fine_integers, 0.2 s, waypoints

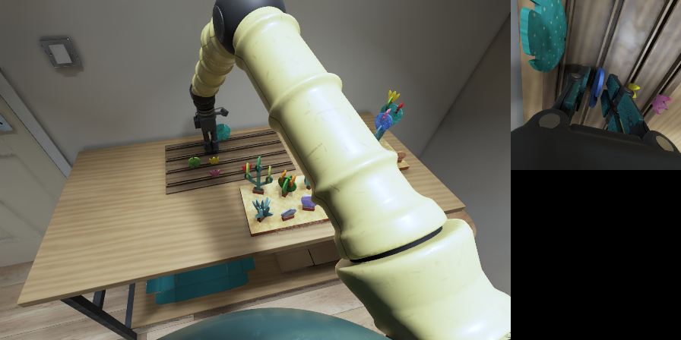R 927 -118 58, 0 0 -100, -100 8 0, 30. Base. Camera 127 -27 702, 66 -23 -71, -33 -94 0
92723,-11845,5816,-21296,23085,-13,3038,0,0,0

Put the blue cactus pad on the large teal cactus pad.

92723,-11845,5816,-21292,23083,-18,0,-10,6,0
